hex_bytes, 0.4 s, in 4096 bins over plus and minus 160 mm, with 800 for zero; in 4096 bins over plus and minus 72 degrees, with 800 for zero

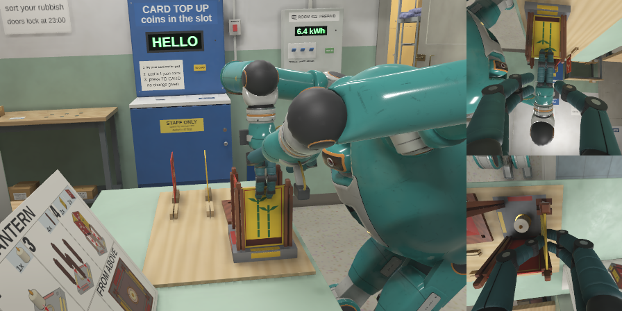R 54 301 781, 1 100 -9, 11 -9 -99, 0, tips 0 -6 145, 12 8 146, -12 8 146. L 72 205 669, -11 49 86, -99 0 -13, 31, tips 0 25 145, 12 -24 147, -12 -24 147. Base. Camera 464, -1 27 96, 100 3 0

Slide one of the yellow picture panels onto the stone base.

8007FC81A800800800FFF80069390680092F8AF8009318B1800800800800800800C07800800800800800800800800800800800800
